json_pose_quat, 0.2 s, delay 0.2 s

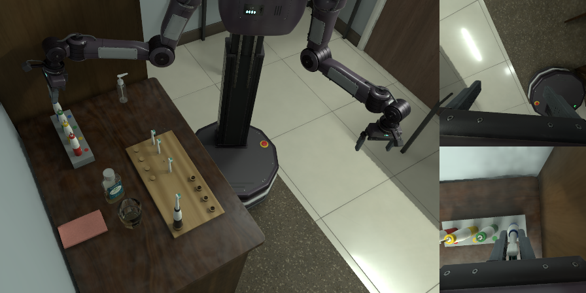R 197 -737 162, 13 -24 -96, -87 -49 0, 18. L 375 456 106, 0 0 -100, 0 -100 0, 110. Base. Camera 1217 -239 1256, -59 8 -80, 4 100 7
{"right": {"position": [0.197, -0.737, 0.162], "rotation": [0.070, 0.855, -0.500, 0.120], "gripper": 0.018}, "left": {"position": [0.375, 0.456, 0.106], "rotation": [0.000, -1.000, 0.000, 0.001], "gripper": 0.110}, "base": [0.000, 0.000, 0.000]}

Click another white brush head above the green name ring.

{"right": {"position": [0.194, -0.732, 0.164], "gripper": 0.025}}
